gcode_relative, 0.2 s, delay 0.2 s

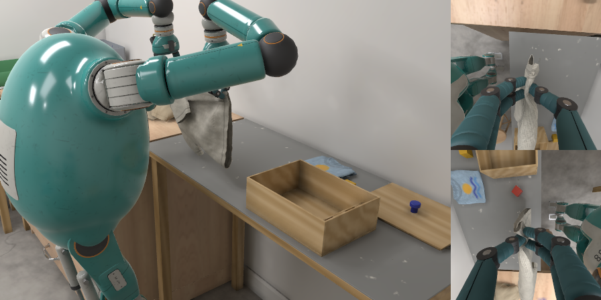R 339 -133 285, 10 -1 -100, -100 0 -10, 0, tips 0 -8 145, 12 4 146, -12 4 146. L 339 150 259, 9 1 -100, 100 0 9, 0, tips 0 11 145, 12 -6 147, -12 -6 146. Base. Camera -423 -1204 677, 54 74 -40, 81 -59 1

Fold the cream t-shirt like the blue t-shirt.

T1 G91 G1 X-8.3 Y0.0 Z13.9 A0.0 B-0.5 C0.0 S0.0
T2 G91 G1 X-9.7 Y0.3 Z13.8 A0.0 B-0.5 C0.0 S0.0
